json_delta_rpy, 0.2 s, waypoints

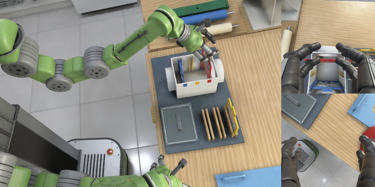R 587 -182 158, 20 28 -94, 68 -73 -7, 126, tips 18 -74 147, 18 74 147, -18 74 147, -18 -74 147. L 744 260 238, 64 8 -77, 13 -99 0, 31, tips 18 23 147, 18 -23 147, -18 -24 147, -18 24 147. Base. Camera 622 -341 1064, -14 46 -88, 99 1 -16

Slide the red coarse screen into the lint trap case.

{"right": {"position": {"x": -0.5, "y": -0.7, "z": 0.2}, "rotation": {"roll": 0.1, "pitch": -0.2, "yaw": 0.1}}, "left": {"position": {"x": -0.1, "y": 0.2, "z": -35.8}, "rotation": {"roll": -0.5, "pitch": -0.1, "yaw": -0.1}, "thumb": {"thumb_x": 0.0, "thumb_y": 0.1, "thumb_z": 0.2}, "index": {"index_x": 0.0, "index_y": 0.0, "index_z": 0.3}, "middle": {"middle_x": 0.0, "middle_y": 8.0, "middle_z": -2.0}, "ring": {"ring_x": 0.0, "ring_y": -8.0, "ring_z": -2.0}}, "base": {"forward": 0.2, "left": 0.2, "turn_left": 0.0}}
